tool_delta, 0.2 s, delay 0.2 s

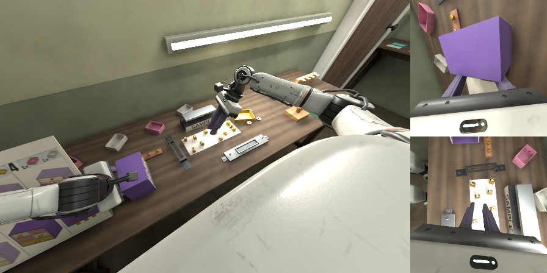R 31 463 435, -42 89 -17, -31 4 95, 24. L -320 505 210, -26 85 45, 43 52 -73, 70. Base. Camera 552, 0 76 65, 100 0 0

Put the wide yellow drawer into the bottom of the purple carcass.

R416532459495490507500 L500500500500500500499
